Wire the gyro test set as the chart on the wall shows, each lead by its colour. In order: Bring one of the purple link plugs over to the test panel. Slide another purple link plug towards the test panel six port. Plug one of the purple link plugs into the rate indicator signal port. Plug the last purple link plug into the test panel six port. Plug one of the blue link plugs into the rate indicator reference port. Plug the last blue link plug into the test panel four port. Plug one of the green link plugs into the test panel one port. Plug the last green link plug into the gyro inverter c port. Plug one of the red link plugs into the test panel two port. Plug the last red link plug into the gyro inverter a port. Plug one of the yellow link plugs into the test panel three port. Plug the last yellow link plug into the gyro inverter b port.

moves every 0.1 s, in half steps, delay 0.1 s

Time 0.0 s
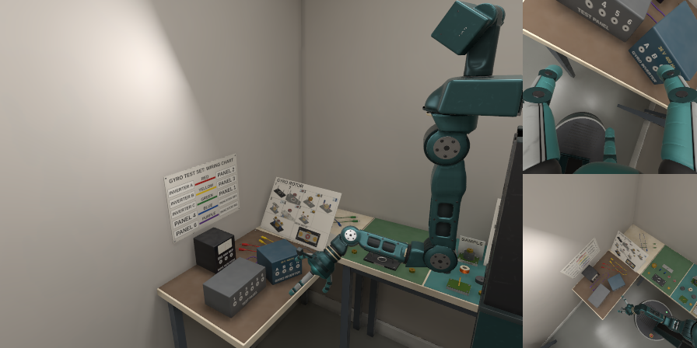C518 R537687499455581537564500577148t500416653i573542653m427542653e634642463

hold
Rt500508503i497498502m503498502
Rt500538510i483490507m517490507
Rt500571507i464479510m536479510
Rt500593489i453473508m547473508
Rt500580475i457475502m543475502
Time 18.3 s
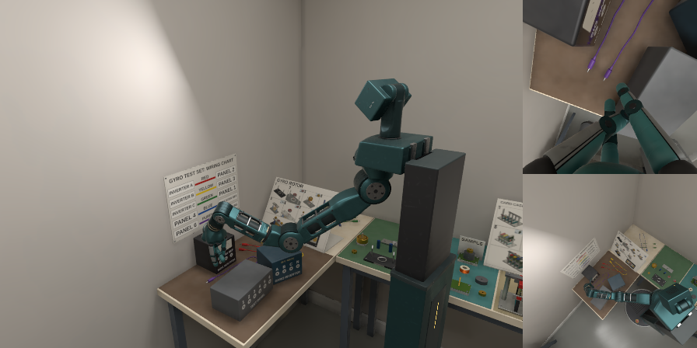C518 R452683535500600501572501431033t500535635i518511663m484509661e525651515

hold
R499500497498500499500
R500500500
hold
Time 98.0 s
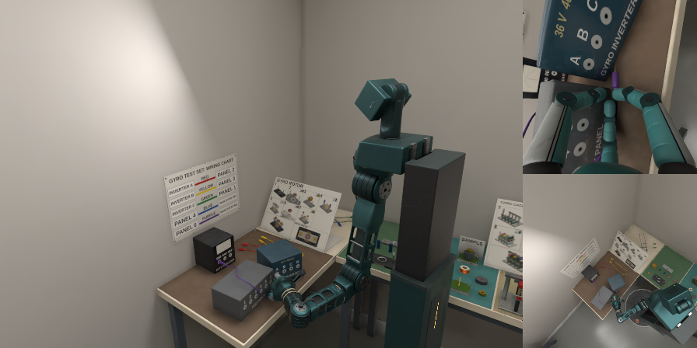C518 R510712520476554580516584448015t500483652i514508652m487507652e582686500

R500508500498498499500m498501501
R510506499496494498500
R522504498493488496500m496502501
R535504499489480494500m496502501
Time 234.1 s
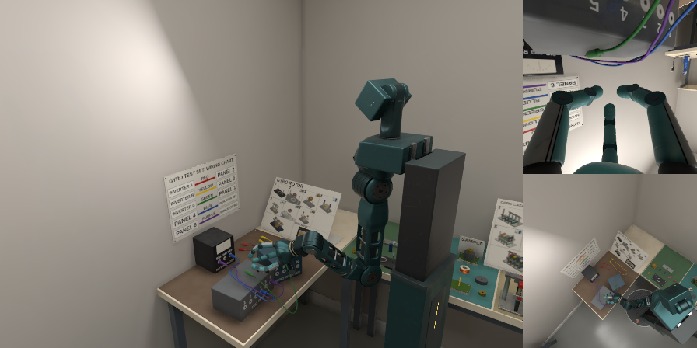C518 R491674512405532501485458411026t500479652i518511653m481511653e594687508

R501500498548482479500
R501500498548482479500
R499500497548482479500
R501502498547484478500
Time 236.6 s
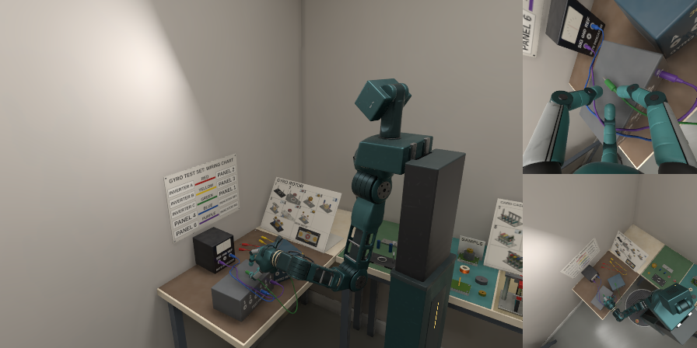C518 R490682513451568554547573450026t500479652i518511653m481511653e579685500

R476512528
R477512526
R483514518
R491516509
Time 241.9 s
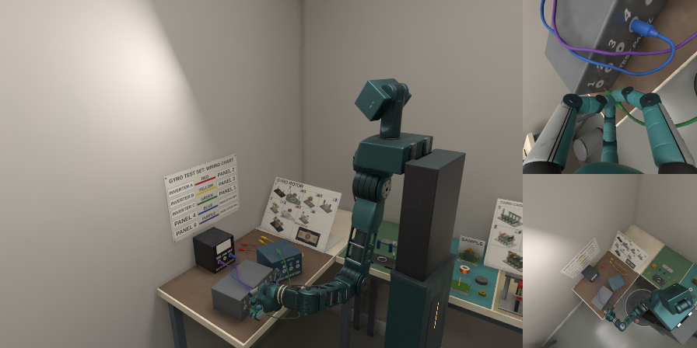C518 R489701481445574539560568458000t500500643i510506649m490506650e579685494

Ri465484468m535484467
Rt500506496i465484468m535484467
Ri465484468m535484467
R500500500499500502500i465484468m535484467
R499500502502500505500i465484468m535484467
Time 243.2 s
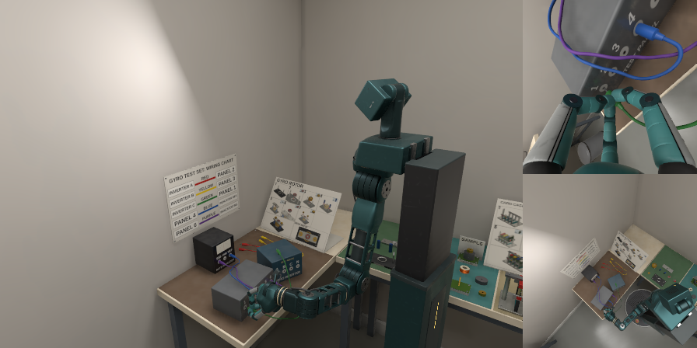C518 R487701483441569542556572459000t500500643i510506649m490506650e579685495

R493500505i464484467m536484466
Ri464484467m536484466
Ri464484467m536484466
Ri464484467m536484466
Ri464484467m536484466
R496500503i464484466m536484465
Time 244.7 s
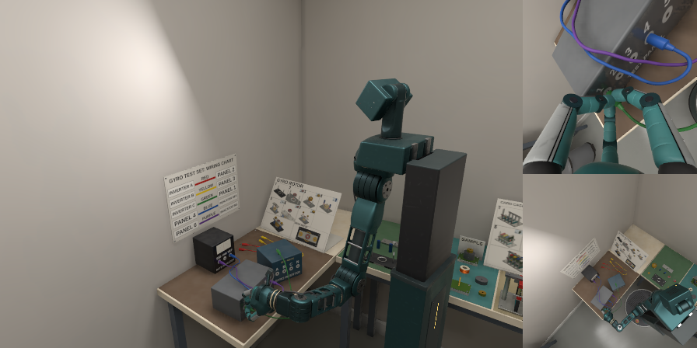C518 R484701484450567555565571473000t500500643i510506649m490506649e573682490

R489500508513500493500t500503499i463484466m537484465
Ri463484466m537484465
Ri463484465m537484464
Ri463484465m537484464
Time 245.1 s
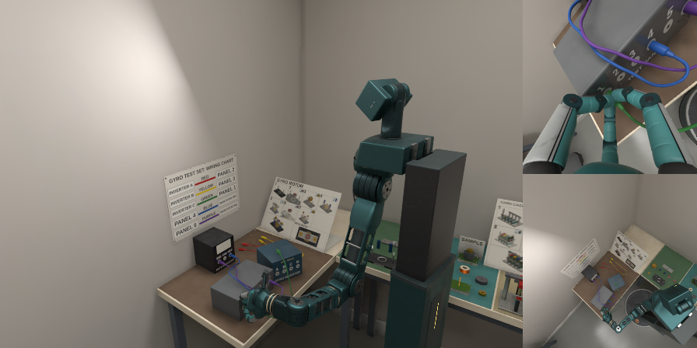C518 R483701484453565560569569478000t500500643i510506649m490506649e572682489

Ri463484465m537484464
R495500509500502500500i463484465m537484464
R494500506499506502500i463484465m537484464
R496502507494506506500i463484465m537484464
R495504509488504509500i463484465m537484464
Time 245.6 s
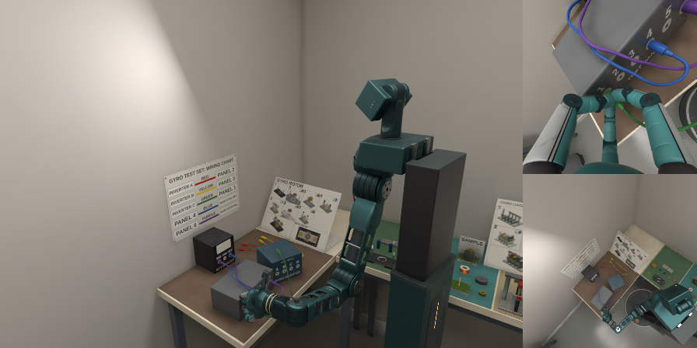C518 R483701484453566559566570474000t500500643i510506649m490506649e572682488

R496504511482502513500i463484465m537484464
R496504511478500515500t500502499i463484465m537484464
R495504513477500517500i463484465m537484464
R495504513477502517500i463484465m537484464
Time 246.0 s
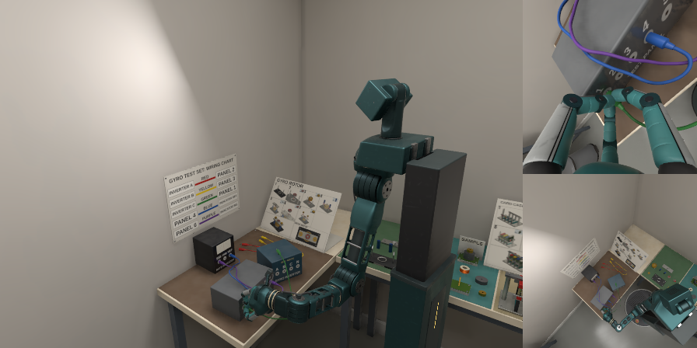C518 R483701484447569549559572464000t500500643i510506649m490506649e575683491

R495504513477502517500i463484465m537484464
R494504515477500517500i463484465m537484464
R494504515478500515500t500502500i463484465m537484464
R495504513481502514500i463484465m538484464
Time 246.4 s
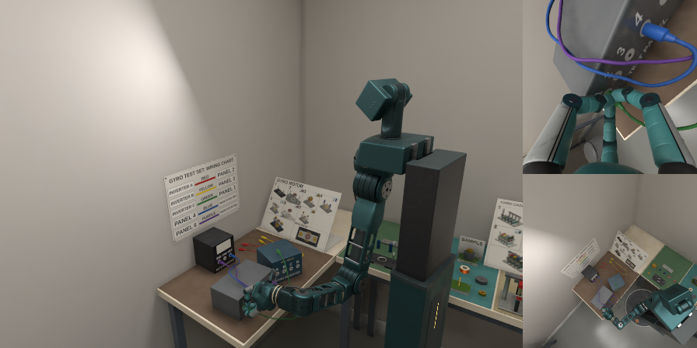C518 R483701485438569538551572452000t500500643i510506649m490506649e579685496

R494504511484502512500i463484465m538484464
Ri463485464m538484463
Ri463485464m538484463
Ri463485464m538484463
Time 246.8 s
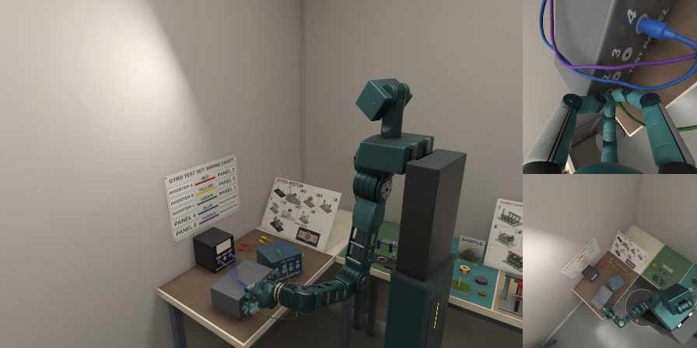C518 R483701485435568533547571447000t500500643i510506649m490506649e580685497

Ri462485464m538484463
R497504505i462485464m538484463
R500502500i462485464m538484463
R503500499t500501500i477490483m524489482
Rt500501500i497499499m503499499
R503500499t500499500i501500500m499500500
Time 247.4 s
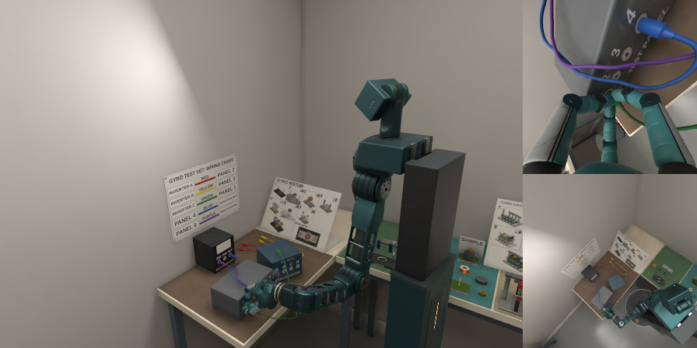C518 R483701485435568534547571447000t500499644i510506650m489506650e580685497

R506498497t500498500i501501500m499501500
R510494494t500499500i499499499m501499499
R514490492t500499500i500500499m501500499
R516484491t500497500i502501499m499501499
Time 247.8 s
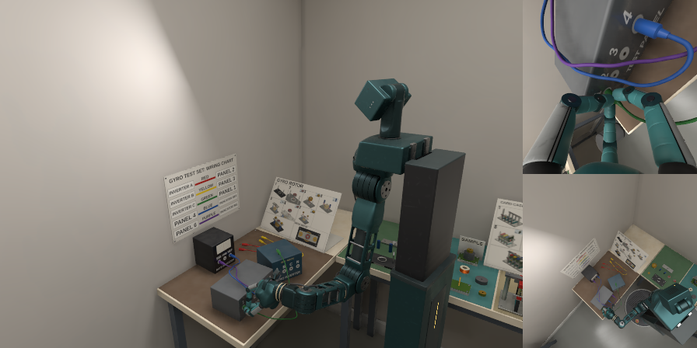C518 R486700484435568534547571447003t500498644i512507650m488507650e581685497

R522476489t500493503i503502501m497502501
R519474490t500488506i504502502m496503502
R510486494t500487506i504502502m496502502
Rt500489505i503502502m497502502
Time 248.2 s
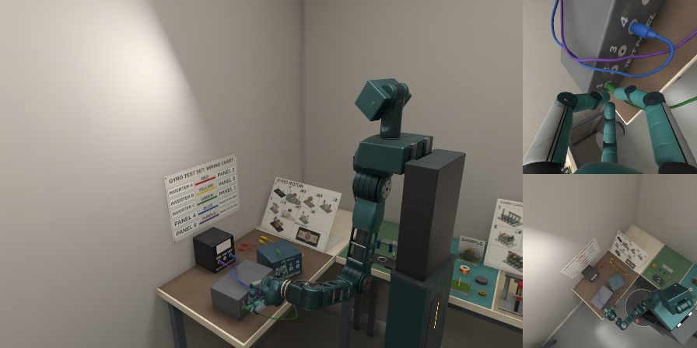C518 R489696482435568534547571447016t500487649i515509651m485509651e582685497

Rt500493503i503502501
R500500500t500496502i502501501m498501501
R504490497
R512468491
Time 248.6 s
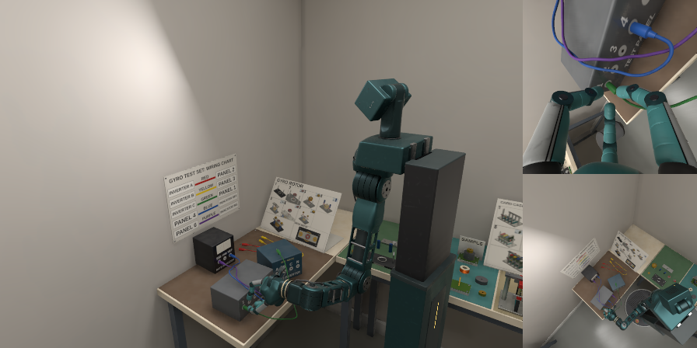C518 R489695482435568534547571447024t500480652i518510652m482510653e582685496

R521446491500502500500
R524428502501506498500
R529422523502512496500
R533432548503520495500
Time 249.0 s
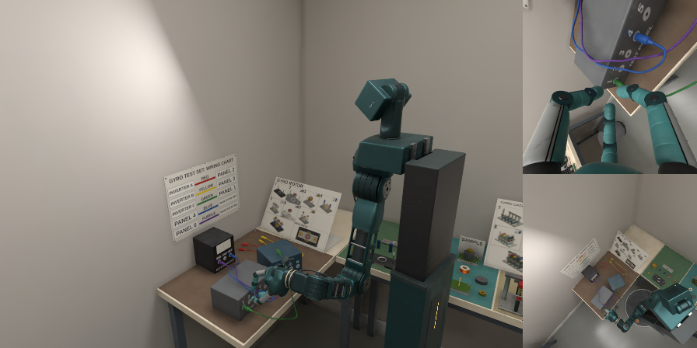C518 R494681483437569537545570445025t500480652i518510652m482510653e580685494

R537450570506526494500
R540470586507530492500
R540484593507532492500
R539490595508534493500
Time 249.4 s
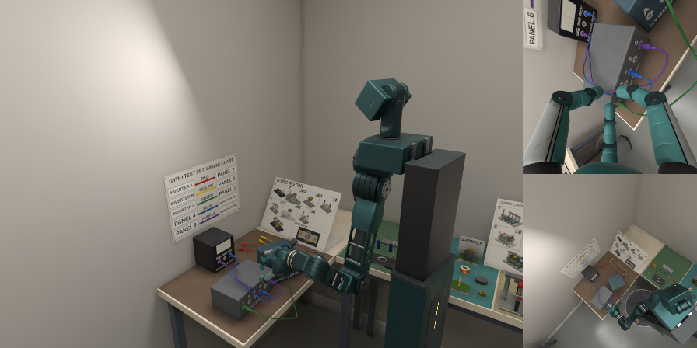C518 R503674500450570551537570439025t500480652i518510652m482510653e579685495

R539492595509534491500
R539494595509534491500
R540494593507532492500
R538494592506528494500
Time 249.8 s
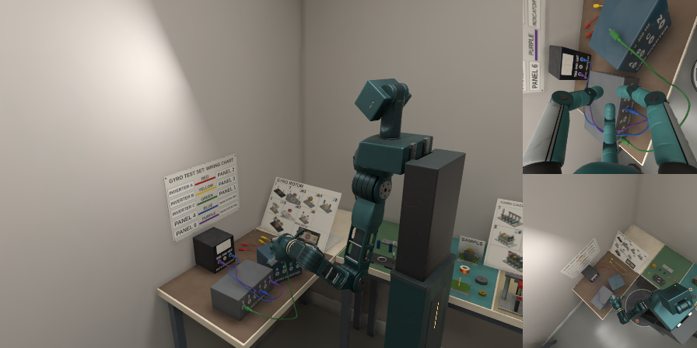C518 R512672521468570564526572435025t500480652i518510652m482510653e580685499

R535500586506522494500
R528512574505516496500
R517522557504510497500
R505530537
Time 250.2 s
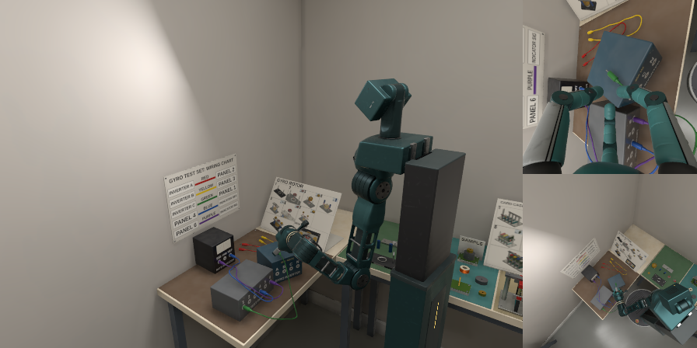C518 R518675538479569570520573434025t500480652i518510652m482510653e584686504

R499528518
R499514506
hold
hold
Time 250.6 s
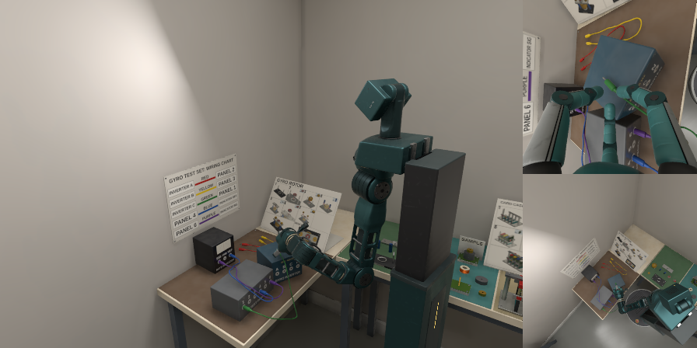C518 R518678539479568570520573435025t500480652i518510652m482510653e587687505

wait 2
R497504514
R491510529500498500500
R487512536
R489512533500498500500
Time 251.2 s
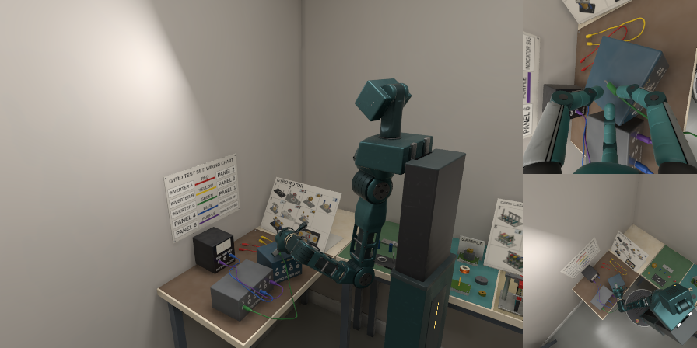C518 R516680545478568570521573435025t500480652i518510652m482510653e588687506

R494514524
R497518514
R499514506
R499510502m501499499
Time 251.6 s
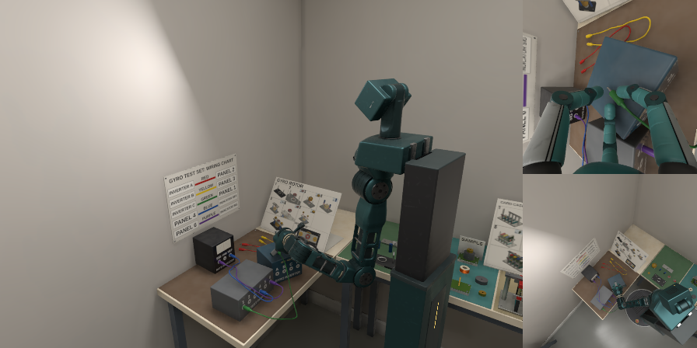C518 R515683548478568570521573435025t500480652i518510652m482510653e589687507

R500508500m501500500
R500508500t500502500i498499500m502499500
R501508498t500504498i494496497m506497497
R501508498t500512495i485491492m515491492
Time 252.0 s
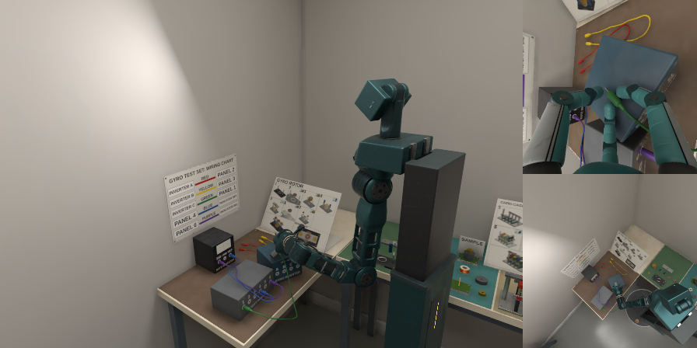C518 R515684548478568570521573435020t500481652i516509652m485509652e590687507

R500508500t500520489i475486483m525485483
R499506502t500527483i468481472m533481472
Rt500519487
Rt500507497i472484478m528484477
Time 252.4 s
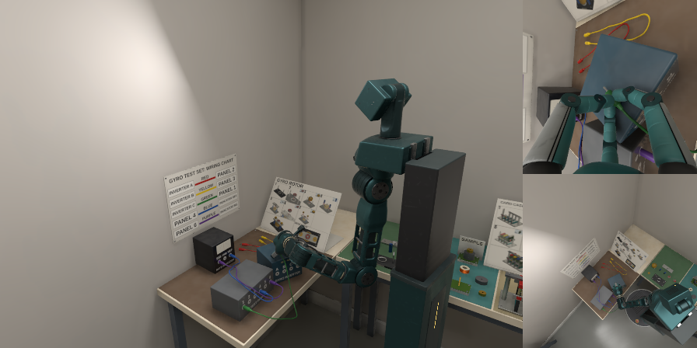C518 R515685548478568570521573435000t500500642i511506649m489506649e591687507

Rt500503499i473485479m527484478
Rt500506496i469482473m532482472
Rt500507495i468482471m533482470
Ri467482471
Ri467482471m533482470
Ri467482471m533482470
R500504500i467482471m533482470
R500498500i467482471m533482470
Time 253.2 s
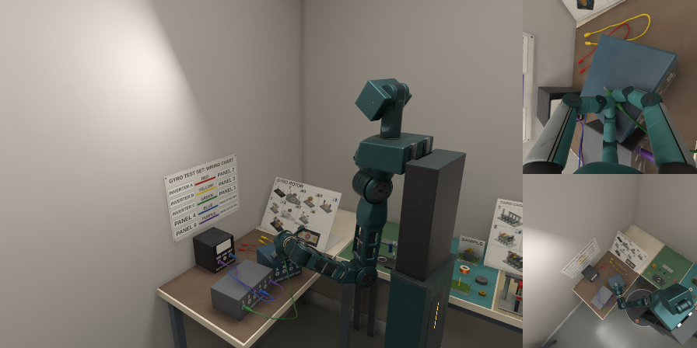C518 R515685548478568570521573435000t500501642i511506649m490506649e590687507

R499490502i467483471m533482470
R499480502t500507496i467483471m533482470
R500472500i467483471m534482470
R501472498i467483470m534482469
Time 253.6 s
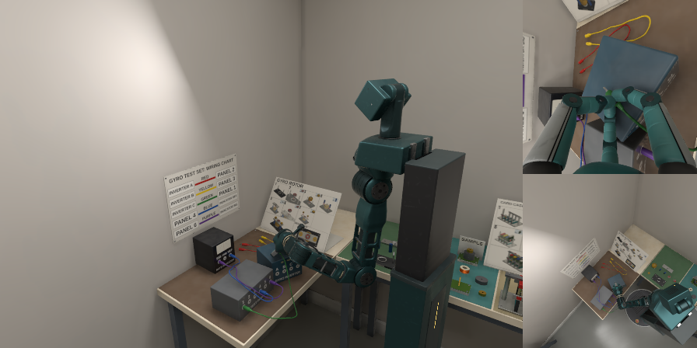C518 R515682548478568570521573435000t500501642i511506649m490506649e589687507

R500476500t500506496i467483470m534482469
R500486500i467483470m534483469
Ri466483470m534483469
Ri466483470m534483469
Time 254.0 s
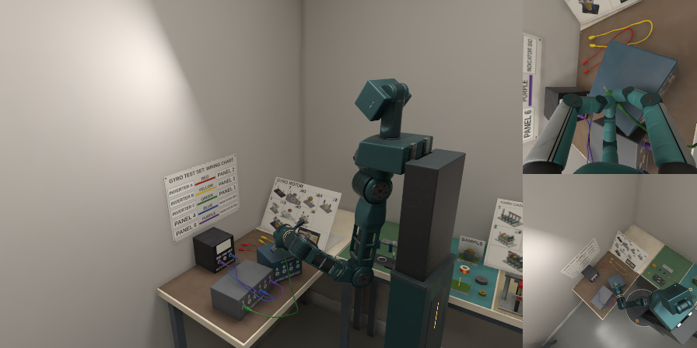C518 R515678548478568570521573435000t500501642i511506649m490506649e587687507

Ri466483470m534483469
Ri466484469m534483469
Ri466484469m534483469
R501500498i466484469m534483469
R511500488500498500500i466484470m534483469
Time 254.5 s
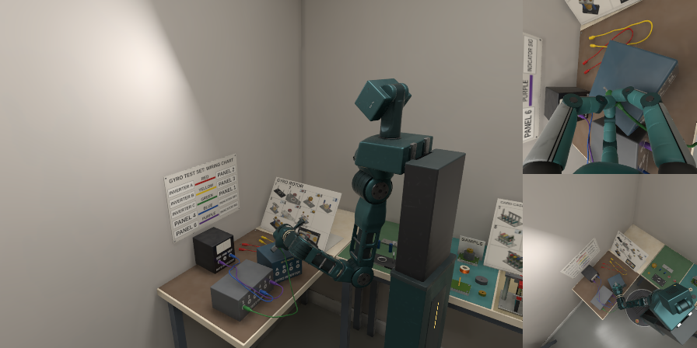C518 R515678548478568570521573435000t500501642i511506649m490506649e587687507

R525500475499496497500t500505497i466484469m534483469
R535500465499494493500i466484469m535483469
R544500458500492488500i466484469m535484469
R549500452500488484500i465484469m535484469
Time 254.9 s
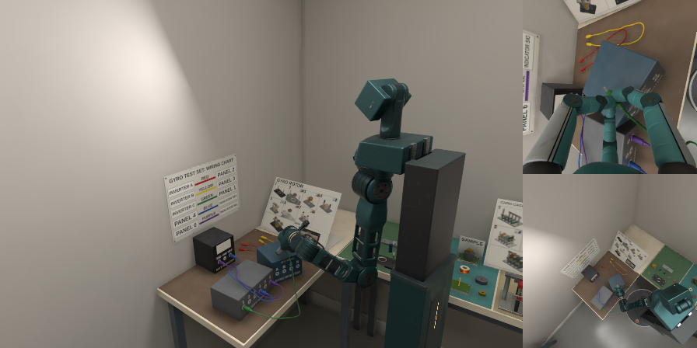C518 R524678539478570568529572436000t500501642i511506649m490506649e592687507

R554508447500484479500i465484469m535484469
R547530455500484479500i465484468m535484468
R537554470500484479500i465484468m535484468
R518566487499488486500i465484468m535484468
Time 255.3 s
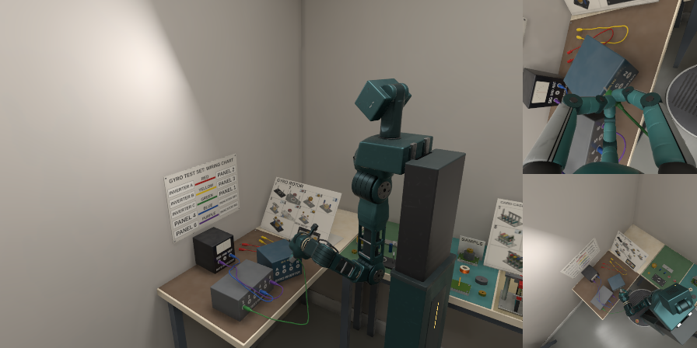C518 R532684531480572566544567441000t500501642i511506649m490506649e601687512

R503568504499494490500t500504497i465484468m535484468
R495560509t500504498i465484468m535484468
R495552509i465484468m535484468
R497540505i465484468m535484468
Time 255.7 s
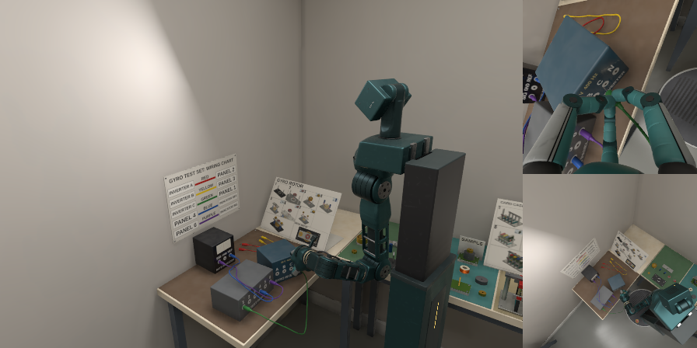C518 R532698533481573566549565442000t500501642i510506649m490506649e607686515

R500530504i465485468m535484467
R499516502i465485467m536484467
Ri465485467m536484467
Rt500503498i464485467m536484467
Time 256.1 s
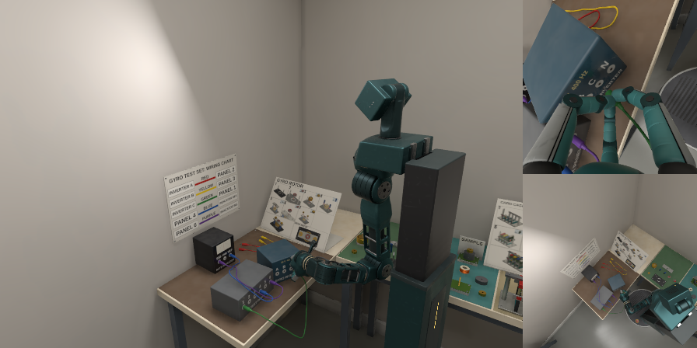C518 R532701533481573566549565442000t500501642i511506649m490506649e608686515

Ri464485468m536484467
Rt500503499i464485467m536484467
Ri464485467m536484467
Ri464485467m536484467
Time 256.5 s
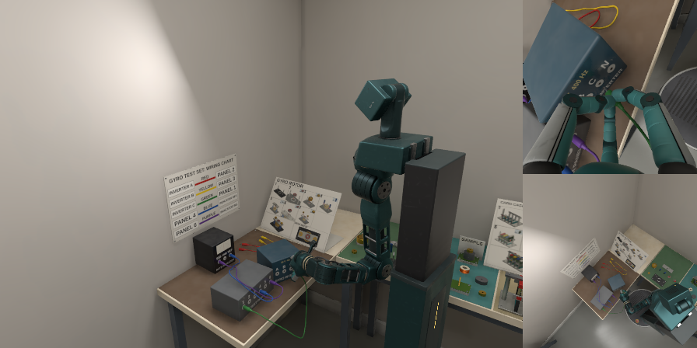C518 R532701533481573566549565442000t500500643i510506649m490506649e608686515

Ri464485467m536484467
R499500502i464485467m536484467
R498500504500498500500i464485466m536484466
R497500505502496501500t500502499i464485466m536484466
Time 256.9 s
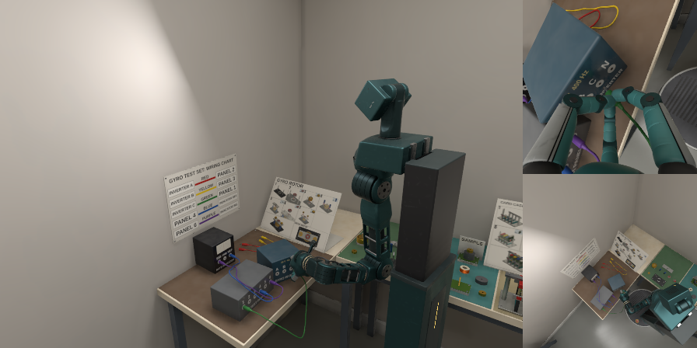C518 R531701533481573565549565442000t500500643i510506649m490506649e608686515

R496502507i464485466m536484466
R496502507502498501500i464485466m536484466
R496500507i464485466m536484466
R496500507i464485466m536484466
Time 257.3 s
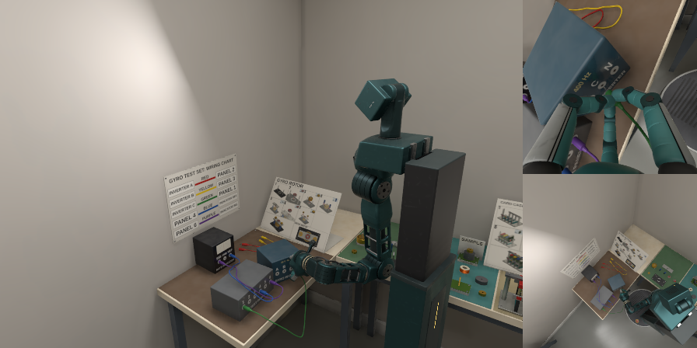C518 R531701535479572566550566443000t500500643i511506649m490506649e609686515

R496500507i463485466m536484466
R497500505i463485466m536484466
R496498507t500502500i463485466m536484466
R495500509i463485466m536484466
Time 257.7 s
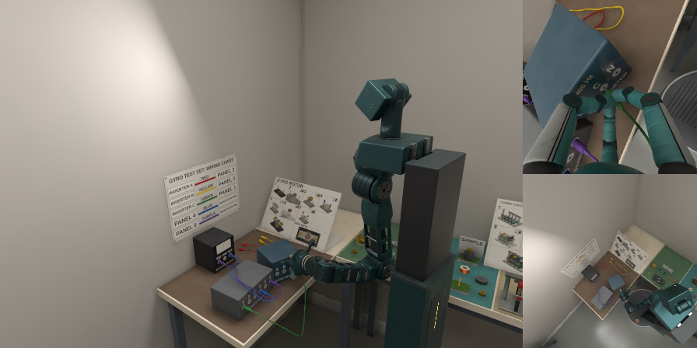C518 R530701536479572566550566443000t500500643i511506649m490506649e609686515

Ri463485465m536484466
Ri463485465m536484465
Ri463485465m537484465
Rt500501500i463485465m537484465
Rt500510492i469482471m531482471
R496502507
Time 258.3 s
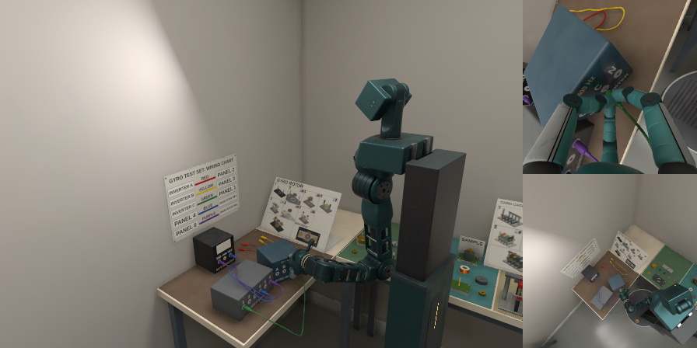C518 R530701536479572566550566443000t500500643i510506649m490506649e609686515

R494502511
R492502511502500496500t500509493
R491502509506500489500
R490502510509500484500t500508494
